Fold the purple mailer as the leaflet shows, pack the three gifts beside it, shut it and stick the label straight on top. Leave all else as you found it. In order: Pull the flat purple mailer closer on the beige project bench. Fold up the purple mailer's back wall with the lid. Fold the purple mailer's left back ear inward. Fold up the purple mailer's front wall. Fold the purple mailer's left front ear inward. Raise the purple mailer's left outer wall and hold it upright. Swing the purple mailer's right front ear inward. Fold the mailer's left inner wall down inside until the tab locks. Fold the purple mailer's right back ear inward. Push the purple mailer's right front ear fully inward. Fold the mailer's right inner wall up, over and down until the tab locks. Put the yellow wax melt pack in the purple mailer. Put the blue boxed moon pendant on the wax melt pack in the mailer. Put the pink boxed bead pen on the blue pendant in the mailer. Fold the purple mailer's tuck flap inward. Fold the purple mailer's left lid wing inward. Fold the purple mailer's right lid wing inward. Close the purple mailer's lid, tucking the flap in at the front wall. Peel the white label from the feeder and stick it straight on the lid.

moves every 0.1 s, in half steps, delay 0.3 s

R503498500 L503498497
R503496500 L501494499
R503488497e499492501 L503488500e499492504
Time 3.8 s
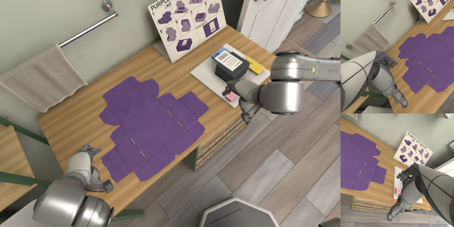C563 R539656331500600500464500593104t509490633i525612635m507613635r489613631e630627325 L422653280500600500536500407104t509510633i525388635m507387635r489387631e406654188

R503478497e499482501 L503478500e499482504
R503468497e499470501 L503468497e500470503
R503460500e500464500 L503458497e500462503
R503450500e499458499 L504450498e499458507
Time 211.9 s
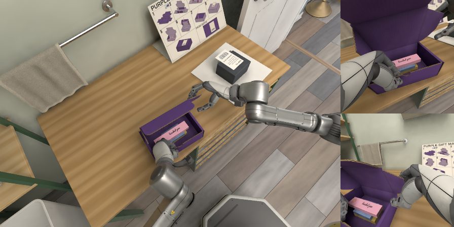C563 R506674348432569476446475580040t514523634i525580635m506578635r489577631e634673311 L480693304532592522556500417000t517460634i522447633m507447635r490446632e438655193

Lt503464482i499511494r501509496
Ri500498500 Lt503464482i499511495
R500498500t500502500i500499500m501500500r500498500 Lt503464482
R494492503498504496500t501505500r500494500 Lt503464482m498512493
R489484509498508493500t501505500m500501500 Lt502465482
R485480511498510490500t501505500r500494500 Lt502464482
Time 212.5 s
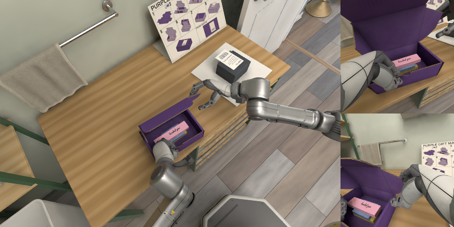C563 R507674348432569476446475580040t514523634i525579636m506578635r489579632e634673311 L480693304532592522556500417000t517460634i521447633m507446635r489445632e438655193

R484478512498510487500t501504500r500499500 Lt502464482i500510495
R484478512498510487500t501504500 Lt502464482
R486478512498510487500t501504500 Lt502464482m497513492
R485480511497508489500t501504500 Lt502464482
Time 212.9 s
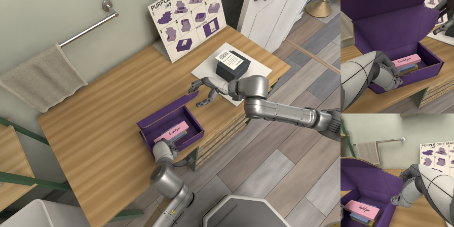C563 R504671350435573478449479584034t515528634i524578636m507579635r489572632e628672314 L480693305532592522556500417000t517460634i521448633m509447635r489446632e438655193

R486480509498508490500 Lt502464482m498512493
R492486506500506494500t501503500 Lt502464482m501511494
R499494501500506497500t501503500 Lt502464482
R501498496496514499500t501503500 Lt502465482
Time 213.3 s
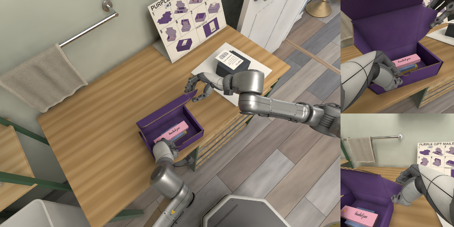C563 R501668353440577481453485587029t516533634i524578636m506579635r489573632e621669319 L481693305532592522556500417000t517460634i522447633m504447635r489446632e438655193

R501498493494526500500t500503500 Lt501465482
R501498490493534499500t500503500 Lt501465482m499512493
R501498490493536499500t500503500 Lt501465483r500509495
R501498490493536499500t500503500 Lt501465483i500511495
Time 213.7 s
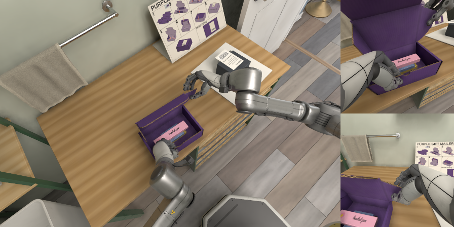C563 R501667354440578484460488591026t516537634i524578636m506579635r489573632e618671317 L480693305532592522556500417000t517460634i522447633m506446635r489446632e438655193

R501500490493536499500t500503500 Lt501465482m497513492
R499498489494536497500t500503500 Lt501465482i499510495r499508496
R498498487494536497500t500503500e448510480 Lt501465483i498508496
R495498487494536497500t500499500i500499500e445506483 Lt501465482m501511494
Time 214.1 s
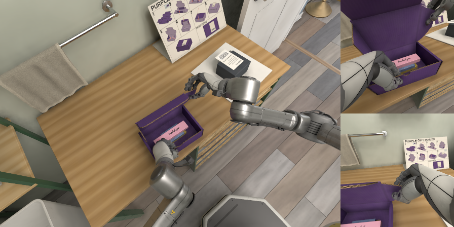C563 R501666353438578495484493599022t517540634i524578636m506579635r489573632e609676311 L480693305532592522556500417000t517460634i524447634m509447635r490446631e438655193

R497498489494536497500t500505498i500495499m500498500r500498499e444506481 Lt501465483i498509496
R495498487496538499500t501513495i500491498m500496499r500496499e440504480 Lt501465483r501509495
R495498487497538497500t502519493i499489498m500495499 Lt500465483
R494498486497536497500t501517493 Lt500465482i499510495
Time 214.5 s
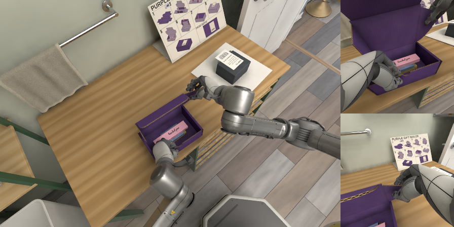C563 R500666351439579508510498599021t517541635i524578636m506579635r489576632e598679307 L480693305532592522556500417000t517460634i524447634m504447635r488446632e438655193

R495498485499536499500t501515494i500495499m500497500 Lt500465482r501508496
R496498486499538499500t501513494m500497499r500494498 Lt500465482
R495498487500538500500t501512495 Lt500465483i498509496r500508496
R495498487500538500500t501512495i500499500r500495498 Lt500466483m500512493
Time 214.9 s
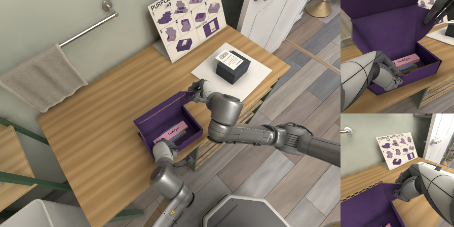C563 R499666349443580521535500594005t518549632i524566633m506574634r489578632e587679302 L480693304532592522556500417000t517460633i524447634m505446635r489446631e438655193

R495498487500534500500t500512495m500499500e451488485 Lt500465483
R497498492500522500500t500512495r500496499 Lt499466483
Rt500511496i499497499m500498500 Lt499466483m497513493
Rt500511496 Lt499465483m497513492
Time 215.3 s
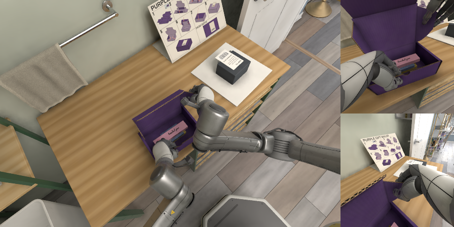C563 R498666347451580535558500581002t519551631i524566633m506573634r489579632e576678297 L480693304532592522556500417000t517460633i525446634m507446635r489446631e438655193

Rt500511496m500497500 Lt499465483
Rt501515493i500494498m500496499 Lt499465483
Rt503526485i499488495m500492497r500493498 Lt499466483m499512493
Rt503527484i499487495 Lt499466483
